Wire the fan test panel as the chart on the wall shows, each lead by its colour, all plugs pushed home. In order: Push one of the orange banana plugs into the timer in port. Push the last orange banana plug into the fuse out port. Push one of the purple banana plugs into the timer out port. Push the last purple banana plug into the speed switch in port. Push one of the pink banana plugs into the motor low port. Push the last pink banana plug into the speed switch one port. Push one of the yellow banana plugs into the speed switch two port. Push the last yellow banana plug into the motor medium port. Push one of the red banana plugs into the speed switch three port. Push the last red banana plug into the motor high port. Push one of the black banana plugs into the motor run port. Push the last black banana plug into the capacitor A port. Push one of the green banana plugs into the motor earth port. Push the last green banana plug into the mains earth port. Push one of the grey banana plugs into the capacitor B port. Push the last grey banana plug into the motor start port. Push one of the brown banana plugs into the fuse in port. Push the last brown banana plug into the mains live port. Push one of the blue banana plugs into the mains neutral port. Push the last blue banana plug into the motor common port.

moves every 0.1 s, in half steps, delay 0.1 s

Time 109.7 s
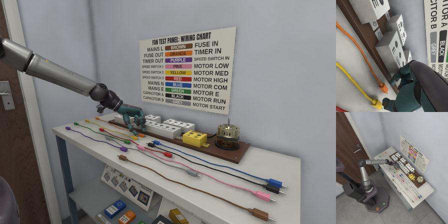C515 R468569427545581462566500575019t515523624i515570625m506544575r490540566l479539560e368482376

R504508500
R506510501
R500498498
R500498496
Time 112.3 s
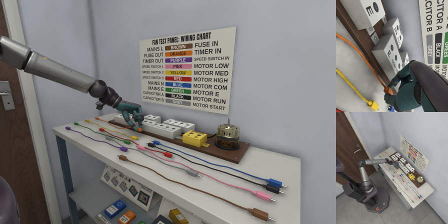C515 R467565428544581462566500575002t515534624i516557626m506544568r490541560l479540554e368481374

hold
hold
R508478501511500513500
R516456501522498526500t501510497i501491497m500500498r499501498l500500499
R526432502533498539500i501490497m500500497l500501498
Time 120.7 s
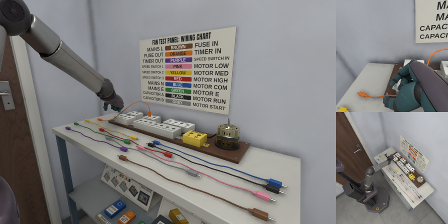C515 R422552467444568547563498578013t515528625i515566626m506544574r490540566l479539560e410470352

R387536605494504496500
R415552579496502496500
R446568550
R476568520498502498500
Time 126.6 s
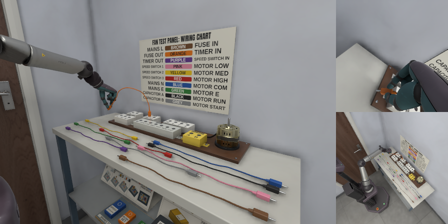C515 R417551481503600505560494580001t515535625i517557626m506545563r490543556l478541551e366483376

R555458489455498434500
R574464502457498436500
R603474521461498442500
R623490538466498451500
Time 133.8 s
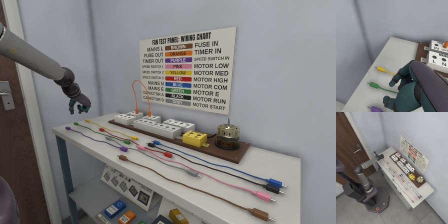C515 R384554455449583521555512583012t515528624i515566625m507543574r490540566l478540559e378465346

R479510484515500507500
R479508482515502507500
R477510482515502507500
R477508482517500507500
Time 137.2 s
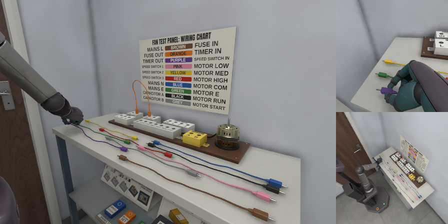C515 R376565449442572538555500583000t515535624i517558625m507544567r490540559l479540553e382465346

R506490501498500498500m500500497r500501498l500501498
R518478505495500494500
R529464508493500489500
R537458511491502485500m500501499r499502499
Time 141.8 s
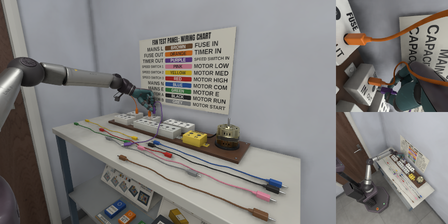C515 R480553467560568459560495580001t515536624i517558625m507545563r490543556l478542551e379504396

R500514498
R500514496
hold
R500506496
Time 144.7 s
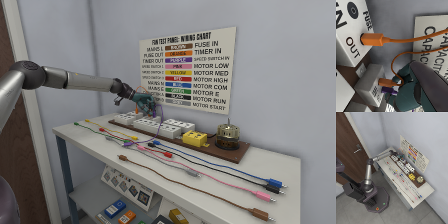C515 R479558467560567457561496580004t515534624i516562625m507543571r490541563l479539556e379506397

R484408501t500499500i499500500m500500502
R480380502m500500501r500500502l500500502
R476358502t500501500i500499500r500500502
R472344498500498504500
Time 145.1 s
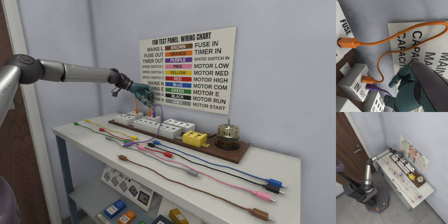C515 R477544468560567457560496580008t515530624i515563626m506543574r490541565l478539558e379500394

R471352488501494512500
R473400460503486530500e521430442
R476458430504476549500e521412415
R479510410505468561500
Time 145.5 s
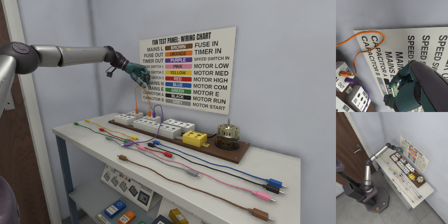C515 R472521466557571460558500582007t515531624i515563626m506543574r490541566l478539559e383491387

R480536406506466567500
R482548404508466567500
R482552406508466569500
R482554404508464569500
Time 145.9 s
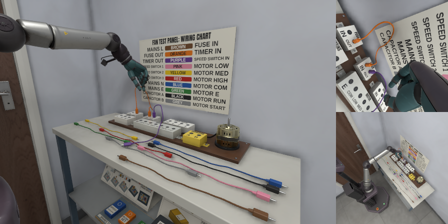C515 R468525451534589470539516591007t515531624i515563626m506543574r490541566l478539559e389476370

R484554404508464569500
R488554405508464569500
R494554405508466569500
R500552406508466569500
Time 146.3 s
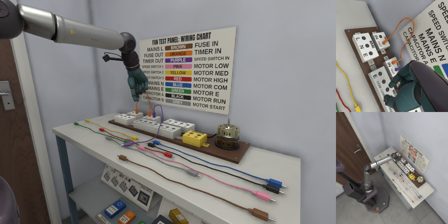C515 R464534438506597477515522596007t515531624i515563626m506543574r490541566l478539559e401471359

R504552406508466571500
R508552404506464571500
R508554404506464571500
R508562404506466571500e611568517
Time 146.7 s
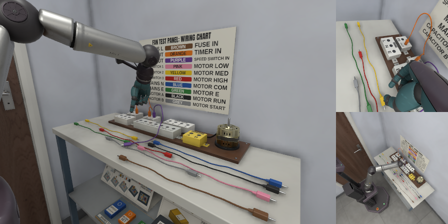C515 R462544421469592478483517597007t515531624i515563626m506543574r490541566l478539559e415474357

R508572410506468567500
R506582430504476550500
R504586456501484532500
R500576478501492516500
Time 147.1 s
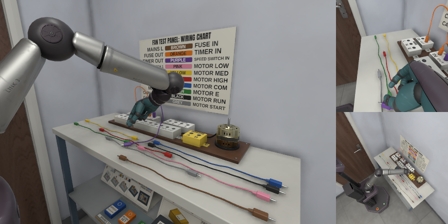C515 R463555406441576473461503592007t515531624i515563626m506543574r490541566l478539559e433485360

R499562490
R500546496
R498532498
R498518498
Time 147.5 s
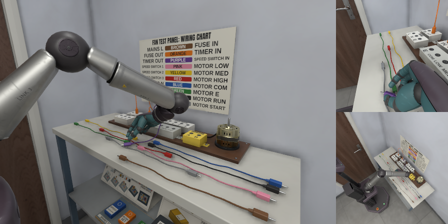C515 R463566403437572471458500591007t515531624i515563626m506543574r490541566l478539559e438491361

hold
hold
hold
R486500497500502498500
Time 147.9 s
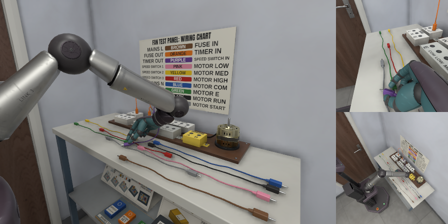C515 R463568403437572471458500591007t515531624i515563626m506543574r490541566l478539559e439492362

R474502494502504494500
R472510494503506492500
R482518495503506492500
R502520502503506492500
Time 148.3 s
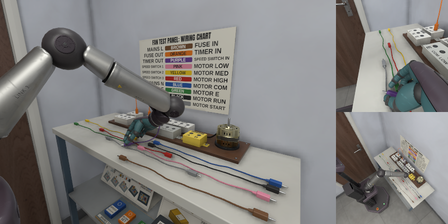C515 R459569403439574473460500592007t515531624i515563626m506543574r490541566l478539559e436489361

R517514507505506492500
R519508508
R516506503
hold
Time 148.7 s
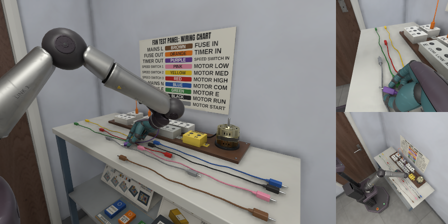C515 R461572404440577476462500593007t515531624i515563626m506543574r490541566l478539559e437489361

hold
hold
hold
hold
Rt500505500i501495500
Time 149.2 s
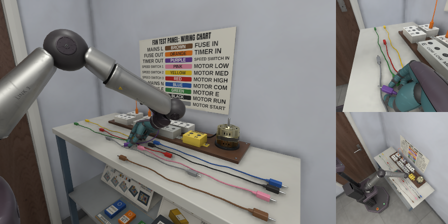C515 R462573404441577476463500593007t515531624i515563626m506543574r490541566l478539559e437490361

hold
Rt500505500i501494500
Rt500501500i500498500
Rt500505498i500494498m500500499r500500499
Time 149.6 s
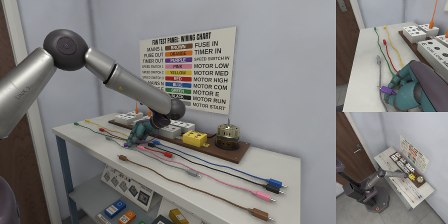C515 R462573404441577476463500593003t515534625i516560626m506543574r490541566l478539559e437490361

Rt500510497i501490496m500500497r500500497l501500498
Rt500509497i501492497
Rt500505498i501496498m500500497r500500497l501501497
R500492500m500500497r500500497
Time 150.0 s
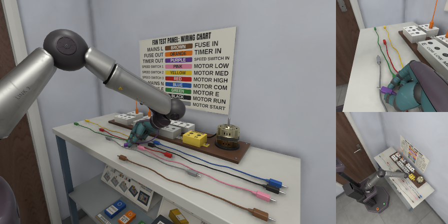C515 R462573404441577476463500593001t515534624i516558625m506543572r490541564l479539558e437490361

R502482500m500500497l500500498
R506468502m500500497r500501497l500500498
R510456503e492494501
R510456503
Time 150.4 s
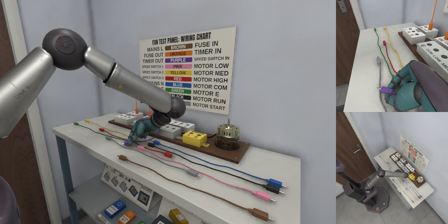C515 R463570404441577476463500593002t515534624i516558625m506544568r490541561l479540555e437489360

hold
hold
hold
hold
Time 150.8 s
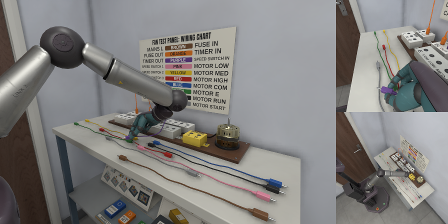C515 R464565405441577476463500593002t515535624i516558625m506544567r490541559l479540554e436488360

R505488508497508486500t501507499i500494499
R514478519494514471500t502509498i501491498m500501498r500501498l500501499
R522466530492522453500t502510497m500500497l500501498
R527462538491528443500i502489496m500500497
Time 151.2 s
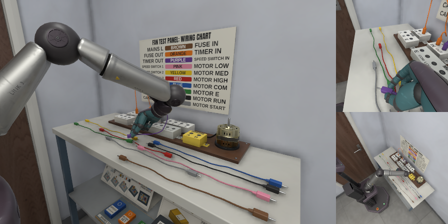C515 R466563407447582477467505594001t515535624i516558626m506544566r490542558l478541553e433486360

R529458543491532435500t501511497i502488496m500501498r499501498l500501498
R530456545492532433500t501513496i502486495
R532456545492532431500t502516495i503484494m500501499
R532456545490532431500t502518494i503482493
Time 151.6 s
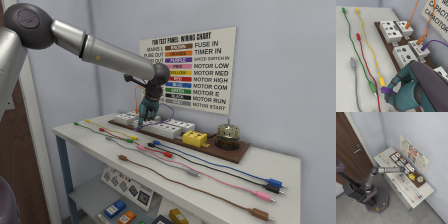C515 R472557414476595480489518598001t515535624i516558625m506545563r490543556l478542551e420477359

R532458547490532431500t502520493i503480492
R530460547490532433500t503522491i504478490
R530462549492532433500
R532462549492532431500e416504541
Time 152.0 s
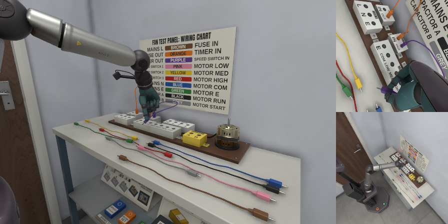C515 R479551422509596475516523596000t515536624i516558625m506545563r490543556l478542551e405472358

R534462551490532431500
R537464557490532431500
R552468575490530433500
R567478592489530435500
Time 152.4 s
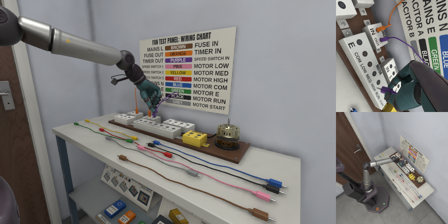C515 R486544431539585465542517589000t515536624i516558625m506545563r490543556l478542551e392474367

R575496605491526441500
R572520602492522449500
R552542575495514465500
R531558541
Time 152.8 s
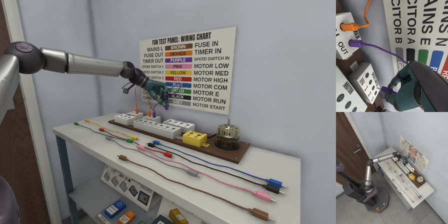C515 R499543447558567454559504581000t515536624i516558625m506545563r490543556l478542551e387492389

R513556513499502492500
R506546502t501515495i503484494m500500499
R502528498t501509497i502489496
R500514498500500498500t501510497
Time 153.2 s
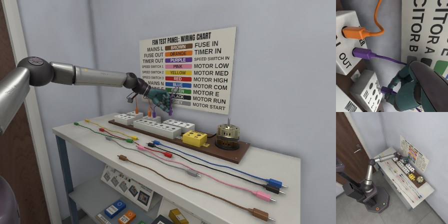C515 R501551451561564452560502580000t515536624i516558625m506545563r490543556l478542551e387503396

hold
hold
hold
hold
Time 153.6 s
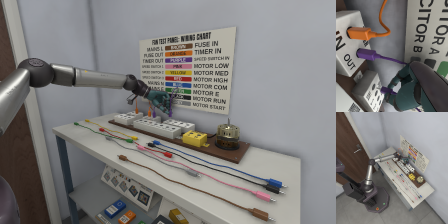C515 R501553451561563452560501580002t515535624i516558625m506545562r490543556l478542551e387504397

hold
R502498496
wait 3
R500502498
R500506498
R500510498
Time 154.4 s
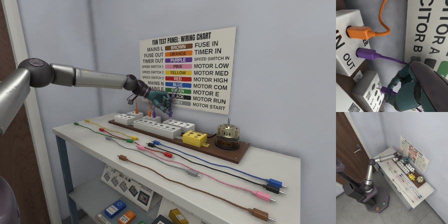C515 R502553451561563452560501580002t515535624i516558625m506545562r490543556l478542551e387504397

R500514496
R500514496
R500514498
R500510498
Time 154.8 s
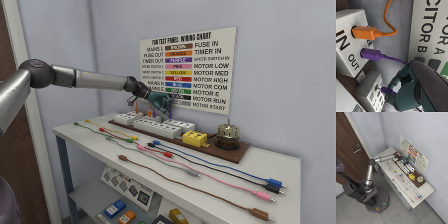C515 R502555451561563452560502580002t515535624i516558625m506545562r490543556l478542551e387505397

Rt502512496i502488496
Rt502514495i502486495
Rt503516495i503484494
Rt503518494i503481493
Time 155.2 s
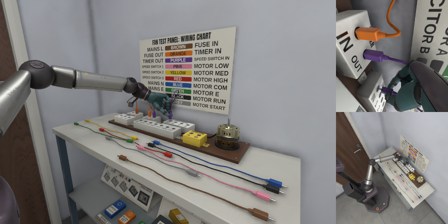C515 R502556451561563453560501580001t514536624i516558625m506545562r490543556l478542551e387506398

Rt503520492i504479491
R501504494t505528487i506472486m500500501
R499508492t505530487i506470485
R497510492t505529487
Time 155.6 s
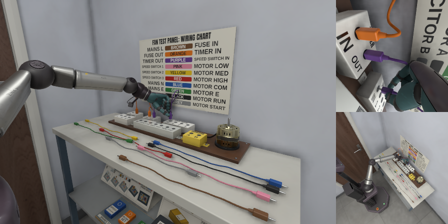C515 R502557451561563453560501580000t514536624i516558625m506545562r490543556l478542551e387506398

hold
hold
hold
R501510492
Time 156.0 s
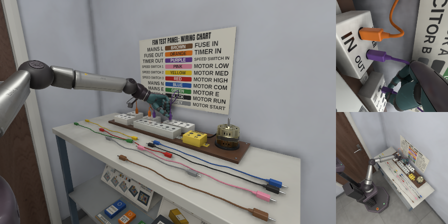C515 R501557451562563453560501580000t514537624i516558626m506545563r490543556l478542551e386506398

R501516490
R499520490
R499524490
R501526490
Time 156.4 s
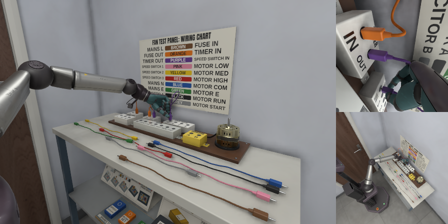C515 R501558451562563453560500580000t514537624i516558626m506545563r490543556l478542551e386506398

R501528490
R501522490
hold
hold
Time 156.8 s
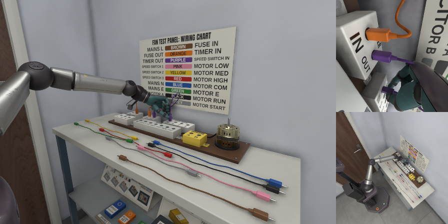C515 R501559451562563453560500580000t513538623i516558626m506545563r490543556l478542551e385507399

hold
R501508494t506526489i506471486
R500498496t504512495i503485493m500500503r500499504l500500502
R500494498t503496500i500501499m500497507r501498508l501497505
R498490498t502491501i499507500m500497508r500498505l501496506
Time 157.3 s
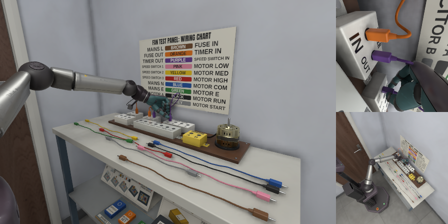C515 R501559451562563453560501580000t513537623i516559625m507545565r490542558l478542552e386507398

R496474500t502490501i499508500m500499507l501498506
R492452499i499507500r500500502e499484492
R490428499t500497500i500502500e499476486
R486408501m500501502r500500502e500468482
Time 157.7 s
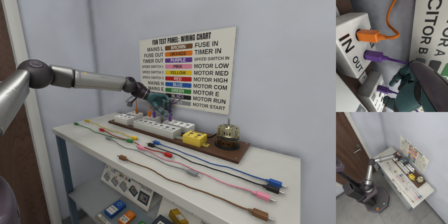C515 R500555451561563452560501580013t515527624i515567625m507543573r490541563l479539559e386505397

R482378502t500501500r500500502e504458474
R478354504i500499500e509452469
R476338504e517454467
R474342498504500504500e523456466
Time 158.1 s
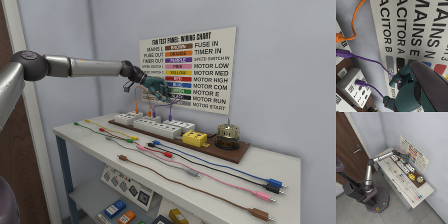C515 R497534452561563453560501580013t515528624i515566625m507544575r490541566l479539559e386499393

R472384472514502519500e516440451
R471440441527502536500e506422428
R473508413540500552500e500408406
R476556400545500558500
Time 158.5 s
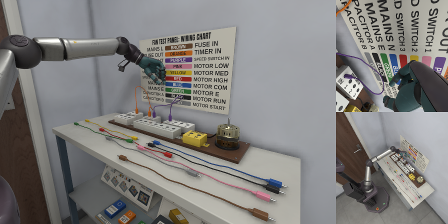C515 R492517447552575459561502579012t515528624i515566625m507544575r490541566l479539559e388488385

R477586394549500562500
R477598392549500562500
R477600392549502562500
R477598392549502562500
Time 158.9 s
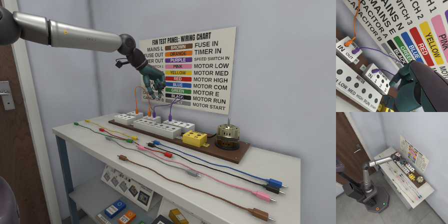C515 R487532431521596483560501580012t515528624i515566625m507544575r490541566l479539559e391474366

R477588394549502564500
R479576394551502563500
R479562396551500563500
R481552398551500563500e569506472
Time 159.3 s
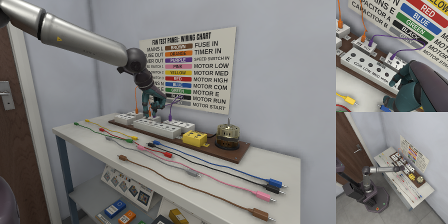C515 R482548414484598510560501580012t515528624i515566625m507544575r490541566l479539559e400467350

R482552400551500563500e581518491
R484558404549500560500
R488570427538502545500
R492578451524502530500
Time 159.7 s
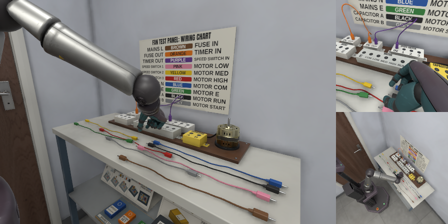C515 R478556399452580536560500580012t515528624i515566625m507544575r490541566l479539559e413469346

R494574477511500515500
R497560490
R498544496
R498532498
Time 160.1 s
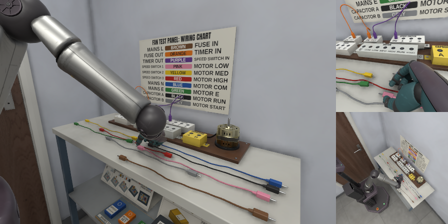C515 R477567395445572542560500580012t515528624i515566625m507544575r490541566l479539559e424474348

R498518498500500500500
R498508498
hold
hold
